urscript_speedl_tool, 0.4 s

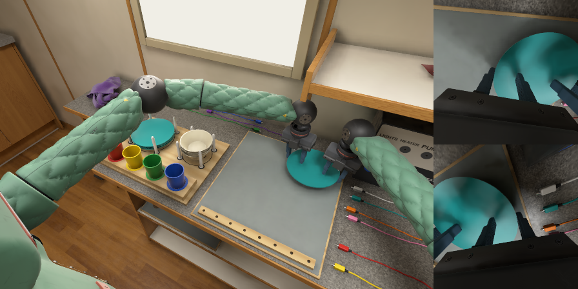R 396 712 574, -6 100 5, 77 8 -63, 44. L 284 712 665, 6 100 -5, 78 -7 -63, 45. Base. Camera 765, -2 69 72, 100 3 0

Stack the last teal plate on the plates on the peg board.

speedl(in_tool([-0.172, -0.118, -0.036, -0.01, 0.02, -0.04]), a=5) # right
rq_move(154) # right
speedl(in_tool([-0.178, -0.112, -0.056, -0.01, 0.01, -0.05]), a=5) # left
rq_move(153) # left
set_base([0.000, 0.000, 0.002])
